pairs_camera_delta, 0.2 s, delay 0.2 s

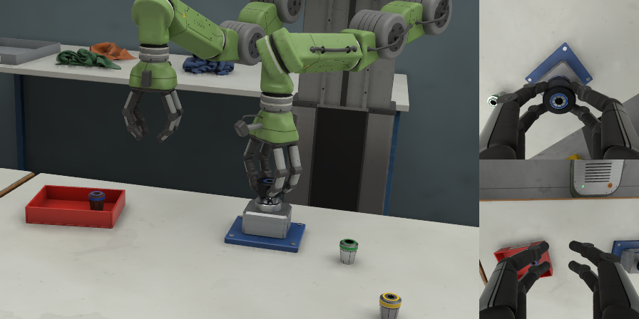R -180 -57 1453, -5 95 30, 98 11 -18, 31, tips 18 -23 147, 18 24 147, -18 23 147, -18 -23 147. L 59 50 1338, -5 95 30, -59 -27 76, 32, tips 19 24 146, 18 -24 146, -18 -21 145, -18 21 145. Base. Camera 544, 5 -95 -30

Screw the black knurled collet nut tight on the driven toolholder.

R: position x=+0 y=+0 z=+0 rotation rx=+0.1 ry=+0.0 rz=+0.0 grip=-1 index index_x=+0 index_y=+0 index_z=+0 middle middle_x=+0 middle_y=+1 middle_z=+0 ring ring_x=+0 ring_y=+0 ring_z=+0 | L: position x=+0 y=-3 z=-1 rotation rx=-0.4 ry=-0.3 rz=+0.0 grip=+2 thumb thumb_x=+0 thumb_y=+2 thumb_z=+0 index index_x=+0 index_y=-1 index_z=+0 middle middle_x=+0 middle_y=-1 middle_z=+0 ring ring_x=+0 ring_y=+1 ring_z=+0 | base forward=+0 left=+0 turn_left=+0.0
